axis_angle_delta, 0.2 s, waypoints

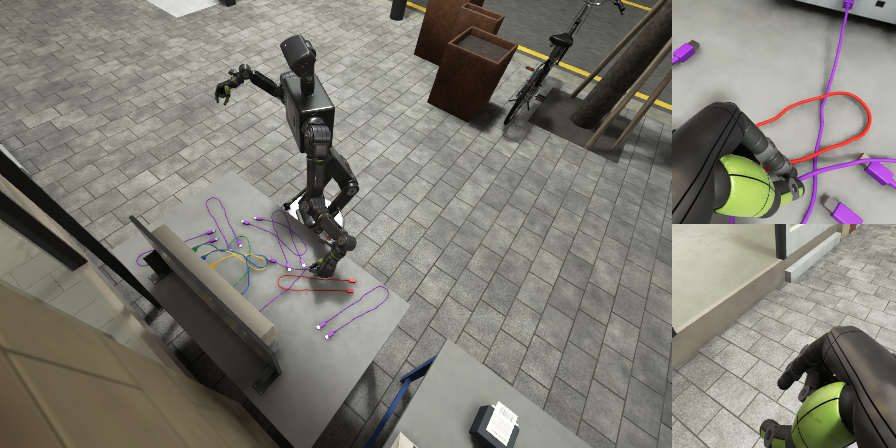R 399 -450 185, 41 45 -80, 74 -67 0, 18, tips 15 24 124, 15 70 125, 6 44 74, -10 40 66, -21 39 60. L 202 664 46, 44 -46 -77, -47 -85 23, 0, tips 17 -38 125, 16 -53 126, 6 -45 63, -10 -43 56, -22 -42 51. Base. Camera 404 1249 1310, -25 -51 -82, -94 34 8

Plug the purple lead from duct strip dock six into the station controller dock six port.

right position: 0.0 0.0 0.0; gripper: 1.8; thumb: 0.0 0.0 0.0; index: 0.0 0.0 0.0; middle: 0.0 0.0 0.0; little: 0.0 0.0 0.0
left position: 0.1 0.3 -0.1; rotation: -0.86 0.46 -0.24 8.3; thumb: -0.1 -1.4 -0.5; index: 0.2 1.5 -0.5; middle: 0.0 0.0 0.0; ring: 0.0 0.0 0.0; little: 0.1 0.0 0.0
